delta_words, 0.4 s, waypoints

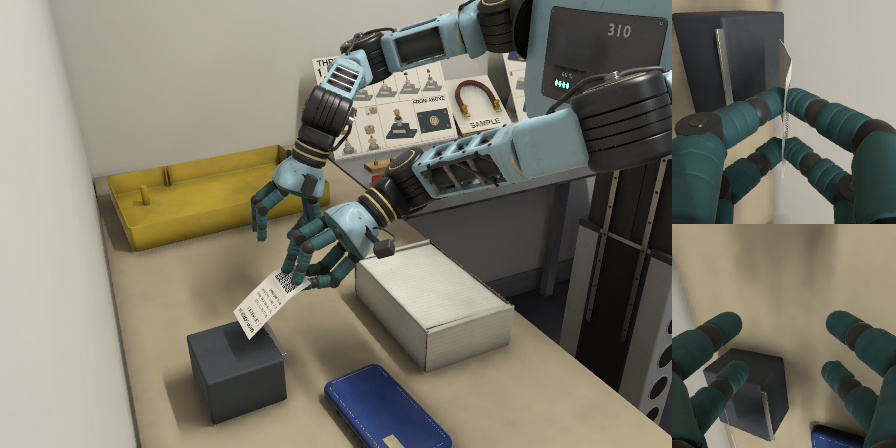R -113 461 884, -41 90 -16, 84 44 31, 50, tips 18 -33 131, 19 33 131, -19 34 131, -19 -32 131. L -69 441 716, -78 50 -37, -45 -87 -22, 0, tips 19 6 129, 19 -4 131, -19 -5 130, -19 6 130. Base. Camera 607, -1 45 89, 100 3 0

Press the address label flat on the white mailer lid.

R right 0 close 1t500501500i500499500m500500500r500500500 L up 3 tipaway 0t500481489i500530478m500529479r500469478 B500500500
